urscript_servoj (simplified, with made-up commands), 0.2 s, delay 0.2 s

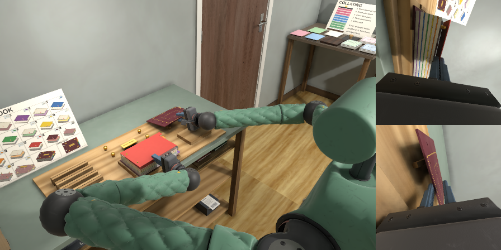R joints 66 51 -77 102 5 -51 -12, 964 -283 871, 94 0 -33, 33 0 94, 22. L joints 90 30 -117 120 -10 -91 23, 785 24 887, 100 0 -8, 8 0 100, 1. Torso joints 581. Base. Camera -32 616 1733, 60 -57 -56, -70 -72 -1
right: servoj([1.1433, 0.8882, -1.3469, 1.7806, 0.0919, -0.8923, -0.2017])
right: rq_move(203)
left: servoj([1.5676, 0.5203, -2.0380, 2.0906, -0.1670, -1.5940, 0.4097])
left: rq_move(253)
set_torso([0.581])
set_base([0.000, 0.000, 0.0000])

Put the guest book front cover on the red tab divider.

right: servoj([1.1437, 0.8880, -1.3469, 1.7798, 0.0933, -0.8918, -0.2023])
right: rq_move(254)
left: rq_move(255)
set_base([0.000, 0.000, -0.0003])
